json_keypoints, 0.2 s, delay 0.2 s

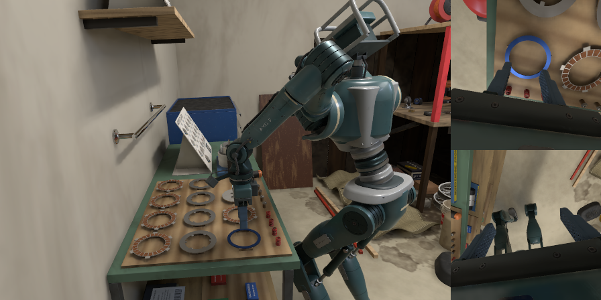R 388 -154 287, 0 0 -100, 0 -100 0, 110. L 37 552 85, -1 0 -100, 81 -58 -1, 49. Base. Camera -531 1033 536, 76 -58 -30, -62 -79 -5
{"right": {"points": [387.6, -154.1, 406.6, 387.8, -88.8, 286.7, 387.6, -218.8, 286.4]}, "left": {"points": [38.8, 552.1, 205.2, 65.3, 532.1, 84.9, 9.5, 571.9, 85.5]}, "base": [0.0, 0.0, 0.000]}

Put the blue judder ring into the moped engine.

{"right": {"points": [387.6, -154.1, 406.7, 387.8, -88.8, 286.8, 387.6, -218.8, 286.5]}, "left": {"points": [41.4, 549.1, 164.5, 67.8, 529.1, 44.2, 12.0, 568.9, 44.9]}, "base": [-0.1, -0.1, 0.000]}
